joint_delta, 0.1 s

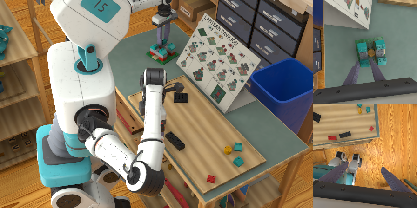R joints 134 67 -84 131 -45 111 -106, 240 -260 1063, 0 0 -100, 0 -100 0, 128. L joints 79 56 -75 40 82 -89 -76, 520 590 807, 0 0 -100, -86 -51 0, 40. Torso joints 281. Base. Camera -18 -1163 2146, 20 68 -70, 97 -25 3

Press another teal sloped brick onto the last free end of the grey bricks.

L500499500497501499498503 B500500500
